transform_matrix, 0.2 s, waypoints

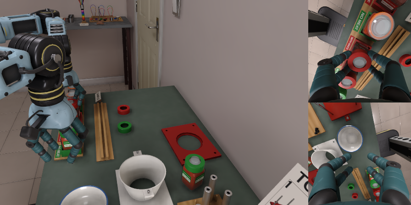R 373 -270 189, 0 1 -100, -95 30 0, 35, tips 19 -26 131, 19 25 131, -19 25 131, -19 -25 131. L 353 108 98, 0 0 -100, 89 46 0, 33, tips 20 24 130, 19 -25 130, -19 -25 130, -19 25 131. Base. Camera 472 -683 538, 22 83 -51, 97 -24 2
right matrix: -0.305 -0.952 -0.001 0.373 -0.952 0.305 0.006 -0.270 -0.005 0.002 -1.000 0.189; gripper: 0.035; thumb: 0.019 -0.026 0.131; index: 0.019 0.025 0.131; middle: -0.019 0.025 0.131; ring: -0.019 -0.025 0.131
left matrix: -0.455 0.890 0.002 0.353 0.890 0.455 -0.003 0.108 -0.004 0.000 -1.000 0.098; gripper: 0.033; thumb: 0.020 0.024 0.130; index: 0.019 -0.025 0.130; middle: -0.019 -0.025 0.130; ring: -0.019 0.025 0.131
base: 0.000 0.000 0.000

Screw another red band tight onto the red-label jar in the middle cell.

right matrix: -0.305 -0.952 -0.003 0.373 -0.952 0.305 0.006 -0.270 -0.005 0.005 -1.000 0.189; gripper: 0.036; index: 0.019 0.026 0.131; ring: -0.019 -0.024 0.131
left matrix: 0.164 0.987 -0.001 0.353 0.987 -0.164 -0.003 0.108 -0.004 -0.001 -1.000 0.096; gripper: 0.019; thumb: 0.019 0.004 0.123; index: 0.019 0.007 0.117; middle: -0.019 0.006 0.117; ring: -0.019 -0.007 0.118
